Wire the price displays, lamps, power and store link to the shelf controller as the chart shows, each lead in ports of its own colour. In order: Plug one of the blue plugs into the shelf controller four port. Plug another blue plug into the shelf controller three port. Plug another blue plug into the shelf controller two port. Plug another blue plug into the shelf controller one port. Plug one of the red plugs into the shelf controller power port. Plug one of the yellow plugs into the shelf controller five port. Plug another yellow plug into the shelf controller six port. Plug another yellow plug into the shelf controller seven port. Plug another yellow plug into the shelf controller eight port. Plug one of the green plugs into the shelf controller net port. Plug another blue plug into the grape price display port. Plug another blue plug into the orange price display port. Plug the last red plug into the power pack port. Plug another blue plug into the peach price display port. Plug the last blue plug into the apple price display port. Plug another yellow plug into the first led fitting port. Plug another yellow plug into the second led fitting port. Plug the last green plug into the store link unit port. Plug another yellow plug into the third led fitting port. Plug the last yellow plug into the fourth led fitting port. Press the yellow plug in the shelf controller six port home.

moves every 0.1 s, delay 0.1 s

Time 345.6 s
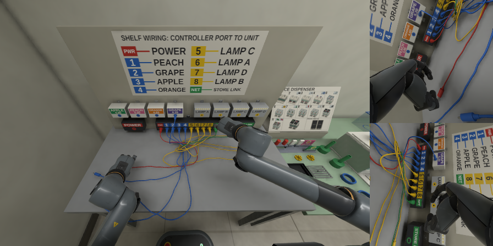C544 R553609351541571557426490566015t517524608i526569609m506543574r487540566e620584251 L430638313457587523483517403016t518476608i526431609m506456575r487459567e424613195

R560511490499517504500
R560510491500516505500
R560510491500516505500
R560511491499517504500
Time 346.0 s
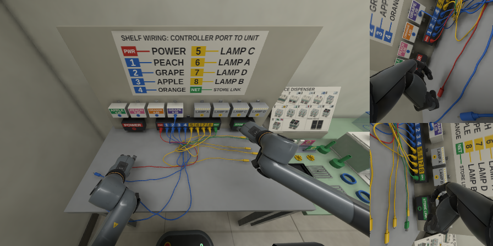C544 R580614346548575545445485582015t517524608i526569609m506543574r487540566e624579234 L430639313457587523483517403016t518476608i526431609m506456575r487459567e424613195

R560511491499517504500
R557510491499515504500
R544508493499512503500e498499485
R529505496500508502500
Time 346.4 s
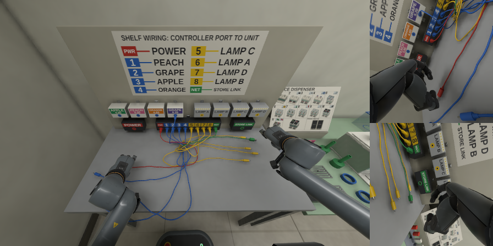C544 R606619342551580532468484593015t517524608i526569609m506543574r487540566e622579221 L430639313457587523483517403016t518476608i526431609m506456575r487459567e424613195

R514502498500504501500
hold
hold
hold
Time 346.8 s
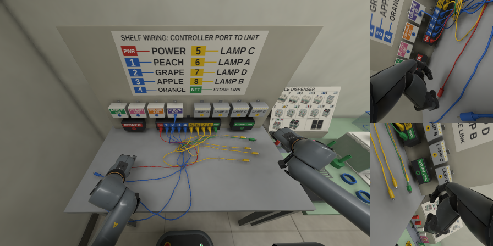C544 R614620341552581528475483595015t517524608i526569609m506543574r487540566e622578219 L430638313457587523483517403016t518476608i526431609m506456575r487459567e424613195

hold
hold
hold
L499504494501500503500
L499509487503499507500
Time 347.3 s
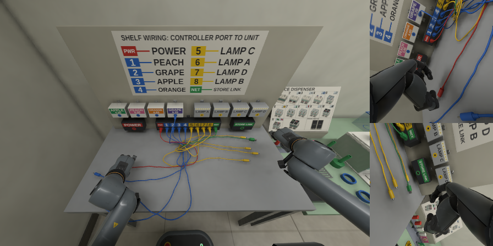C544 R614620341552581528475483595015t517524608i526569609m506543574r487540566e622578219 L430638313456587523483517403016t518476608i526431609m506456575r487459567e424613194

L499516476506499513500
L499522468508499517500e520476460
L500524469508499517500e517477467
L501523475506499514500e508483480
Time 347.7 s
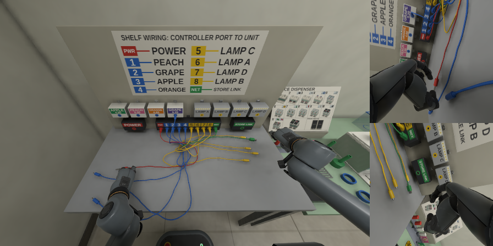C544 R614620341552581528475483595015t517524608i526569609m506543574r487540566e622578219 L429645302439574529480521404016t518476608i526431609m506456575r487459567e430606182

L500522484504500509500e500491491
L499519493502501504500
L499512498
L500507499
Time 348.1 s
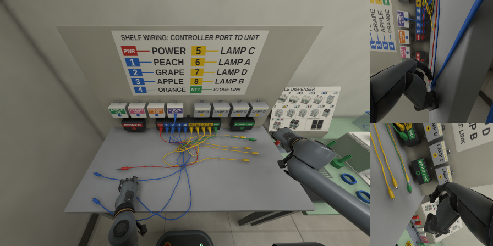C544 R614620341552581528475483595015t517524608i526569609m506543574r487540566e622578219 L429653296431564533477524405016t517476607i526431609m506456575r487459567e432602177

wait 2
Lt503502501
Lt504503501
hold
Lt505503502
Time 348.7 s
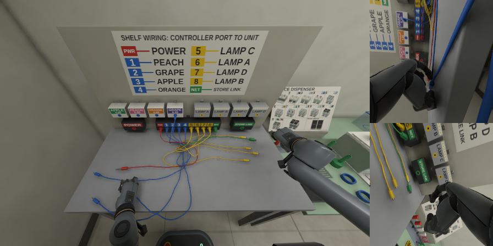C544 R614620341552581528475483595015t517524608i526569609m506543574r487540566e622578219 L429654296431564532477523405015t515475607i526431609m506456575r487459567e432602177

Lt506504502
hold
Lt506504502
Lt506504502
hold
L499501499t507504502
L500499499
Lt506504502
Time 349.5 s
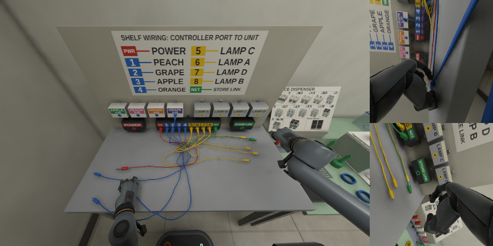C544 R614620341552581528475483595015t517524608i526569609m506543574r487540566e622578219 L429653296431564532477523405016t518476608i526431609m506456575r487459567e432601177

L501502499
L501504499t504504501
L500506499500499500500t503503501
L500506499
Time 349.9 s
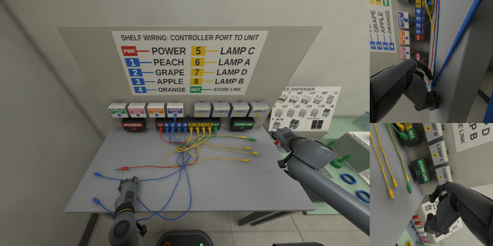C544 R614620341552581528475483595015t517524608i526569609m506543574r487540566e622578219 L429653296430564533477523405016t519476608i526431609m506456575r487459567e432601177

hold
hold
Lt504504501
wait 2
Lt501498501i499505500
Lt500497501
Li500505500
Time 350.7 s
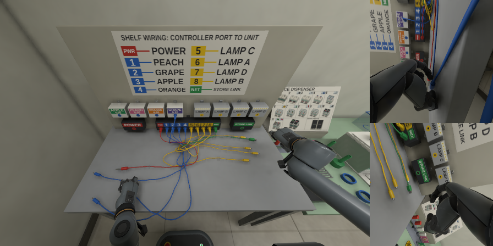C544 R614620341552581528475483595015t517524608i526569609m506543574r487540566e622578219 L429654296430564532478523405015t517476607i526432609m506456575r487459567e432602177

Lt502497501i500505500
Lt502497500i500505500
Lt502497500i500505500
Lt502497500i500505500
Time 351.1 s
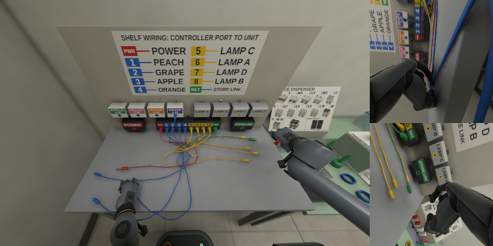C544 R614620341552581528475483595015t517524608i526569609m506543574r487540566e622578219 L429654296430564532478523405008t516472608i525439609m506456575r487459567e432602177

Lt501497500i499505500
Lt501497500i500505500
Lt501496500i500506500
Lt501497499i500504498
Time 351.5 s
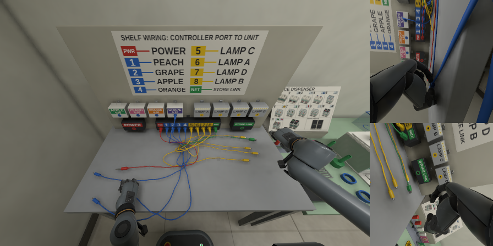C544 R614620341552581528475483595015t517524608i526569609m506543574r487540566e622578219 L429654296430564532478524405003t517469608i525443609m506456575r487459567e432602177

Lt502489495i499511493m500500497r500500497
Lt503482490i499517487
Lt503481490i499519486m500500497r500500497
L499501499t504480490i499520486m500500497r500500497
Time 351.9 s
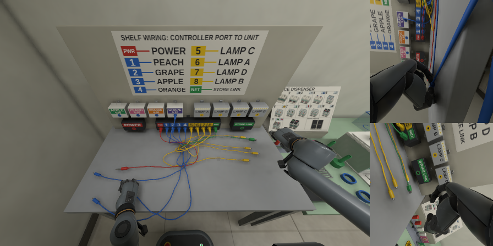C544 R614620341552581528475483595015t517524608i526569609m506543574r487540566e622578219 L430654296430564532478524405000t517467607i525444609m506456573r487459565e432602177

L499498499m500500497r500500497
L499494500m500500497r500500497
L499490500t505483491m500500497r500500497
L500491500t504487494i499516489m500500497
